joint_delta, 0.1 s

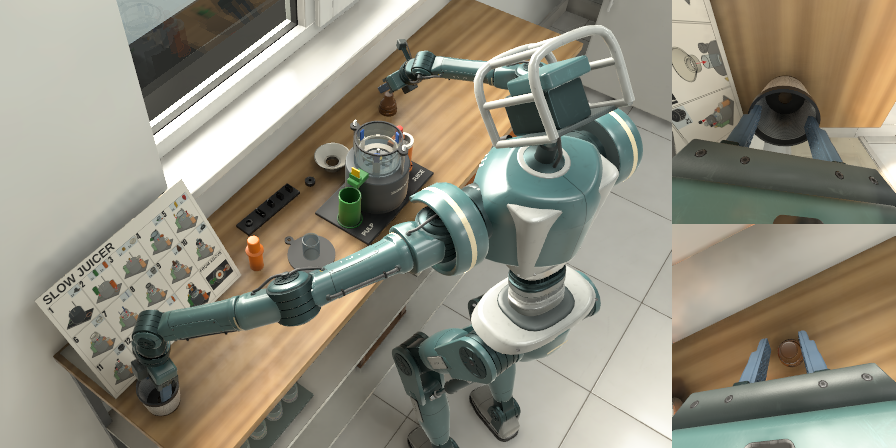R joints 76 18 -91 48 -120 42 36, 739 -166 878, 64 6 -76, 11 -99 1, 40. L joints 85 87 -122 38 -66 62 -137, 232 806 854, 0 14 -99, -100 -9 -1, 62. Torso joints 400. Base. Camera -565 865 2271, 53 -34 -78, -55 -84 0

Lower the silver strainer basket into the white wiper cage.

R500501500501500500500500 L553534540555398539558503
